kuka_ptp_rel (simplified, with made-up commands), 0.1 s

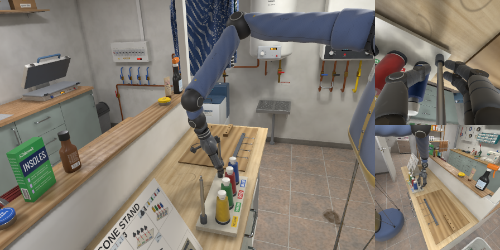R joints 97 27 -130 102 -68 14 -136, 638 -216 940, -31 -16 -94, 45 -89 1, 29, tips 0 -26 177, 15 25 178, -15 24 178. Torso joints 890. Base. Camera 376 784 1600, 35 -85 -39, -94 -35 -7

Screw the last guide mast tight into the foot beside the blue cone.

PTP_REL {A1 -0.44, A2 -0.18, A3 -0.10, A4 -0.49, A5 0.21, A6 -0.18, A7 -0.19}
GRIP(21.6)
SET_thumb({thumb_x 0.0, thumb_y 6.0, thumb_z -0.1})
SET_index({index_x 0.0, index_y -4.8, index_z 0.0})
SET_middle({middle_x 0.0, middle_y -5.0, middle_z 0.2})
